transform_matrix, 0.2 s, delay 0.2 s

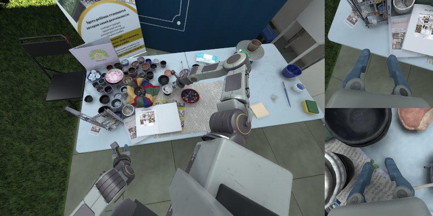R 346 -500 20, 50 -8 -86, 3 -99 11, 24. L 371 49 161, 61 -27 -74, -69 -64 -34, 34. Base. Camera 188 -49 738, 18 -31 -93, -87 -50 0
right matrix: 0.865 0.031 0.501 0.346 0.080 -0.994 -0.076 -0.500 0.496 0.106 -0.862 0.020; gripper: 0.024
left matrix: 0.381 -0.694 0.611 0.371 -0.720 -0.637 -0.274 0.049 0.580 -0.336 -0.742 0.161; gripper: 0.034
base: 0.000 0.000 0.000

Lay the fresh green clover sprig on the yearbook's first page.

right matrix: 0.860 0.082 0.504 0.350 0.124 -0.991 -0.050 -0.512 0.495 0.105 -0.862 0.020
left matrix: 0.381 -0.694 0.611 0.371 -0.721 -0.637 -0.274 0.049 0.580 -0.336 -0.742 0.161
